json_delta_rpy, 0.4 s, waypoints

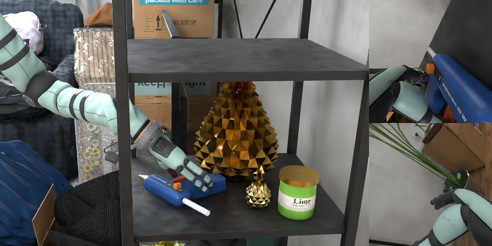R 497 -98 915, 39 92 7, 84 -33 -43, 81, tips 13 -10 103, 18 89 104, 3 90 105. L 546 464 699, 13 58 -80, -99 12 -7, 81, tips 13 10 103, 18 -89 104, 3 -90 105. Camera 1081 -195 1125, -60 72 -33, 77 64 1

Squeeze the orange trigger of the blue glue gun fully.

{"right": {"position": {"x": -0.1, "y": -0.2, "z": -0.5}, "rotation": {"roll": -0.1, "pitch": 0.0, "yaw": 0.0}}, "left": {"position": {"x": 2.0, "y": 4.3, "z": -7.4}, "rotation": {"roll": -0.3, "pitch": -0.1, "yaw": -0.1}, "thumb": {"thumb_x": -0.1, "thumb_y": -0.1, "thumb_z": 0.0}, "index": {"index_x": 0.0, "index_y": 0.1, "index_z": 0.0}, "middle": {"middle_x": 0.0, "middle_y": 0.1, "middle_z": 0.0}}}
